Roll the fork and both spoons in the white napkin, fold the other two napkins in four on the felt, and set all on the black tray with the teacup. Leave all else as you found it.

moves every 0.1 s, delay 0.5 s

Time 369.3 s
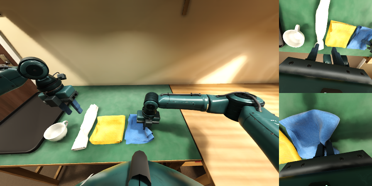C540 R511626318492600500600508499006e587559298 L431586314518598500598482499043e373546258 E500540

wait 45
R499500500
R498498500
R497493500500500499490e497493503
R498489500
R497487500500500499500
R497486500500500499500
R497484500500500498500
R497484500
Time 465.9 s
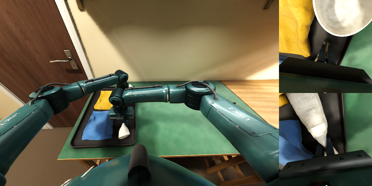C542 R481624317503600500600497500008e553555304 L481624356504600500600496500005e427559302 E500542

hold
hold
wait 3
R500501501500501500510 L500501500500500500510
L500501500500500500505
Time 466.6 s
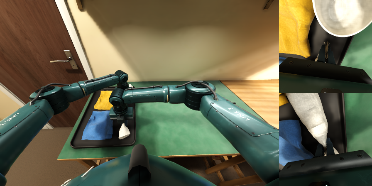C542 R482624317503600500600497500009e553555304 L481624356504600500600496500005e427559302 E500542

R500500500500501500497 L500500499
hold
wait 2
R500500500500500500510 L500500501500500500510
hold
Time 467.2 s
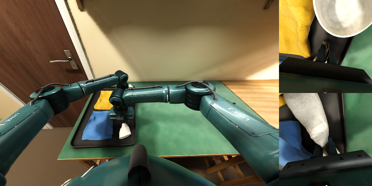C542 R482624317503600500600497500012e553555304 L480624356504600500600496500010e427559302 E500542

hold
hold
R500500500500500500511 L501500499500500500510
hold
